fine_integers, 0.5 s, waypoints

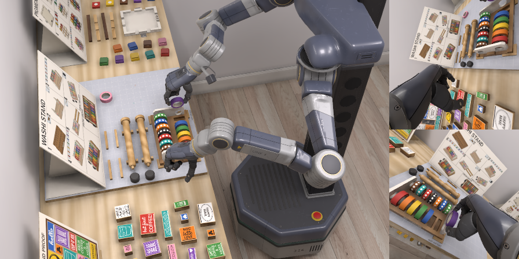R 487 36 115, 7 2 -100, 99 11 8, 25, tips 15 19 124, 15 74 125, 7 43 69, -10 40 61, -21 40 55. L 521 370 161, 22 26 -94, -75 66 0, 34, tips 15 -13 124, 15 -80 126, 6 -44 74, -10 -40 66, -21 -39 60. Base. Camera 578 1304 1476, -8 -64 -77, -99 14 -2
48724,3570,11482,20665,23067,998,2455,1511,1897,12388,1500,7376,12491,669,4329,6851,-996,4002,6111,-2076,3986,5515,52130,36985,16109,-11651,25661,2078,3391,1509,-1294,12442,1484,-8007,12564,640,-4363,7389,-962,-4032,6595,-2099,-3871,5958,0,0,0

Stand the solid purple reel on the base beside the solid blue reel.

48027,7082,6711,20960,22103,873,960,1613,3459,12095,1693,5832,12190,670,4434,6312,-990,4101,5746,-2103,4031,5218,52137,36998,16100,-11626,25620,2095,3441,1502,-1304,12443,1519,-8072,12563,642,-4314,7370,-967,-4035,6513,-2076,-3873,5960,-47,25,-5
